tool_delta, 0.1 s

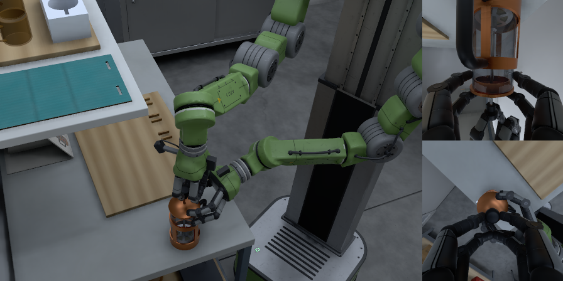R -8 861 714, -1 100 0, 33 0 94, 20, tips 18 -18 145, 18 18 145, -18 5 141, -18 -5 141. L -22 921 721, -82 22 -53, 55 0 -84, 67, tips 19 41 147, 18 -42 147, -18 -33 146, -18 32 146. Base. Camera 1901, 3 69 72, 100 -4 0

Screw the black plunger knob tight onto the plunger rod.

R503492503500499558485t500526487i500464480m500478487r500522487 L500500500500500500485t500493499i500510499m500500500r500500500 B500500500
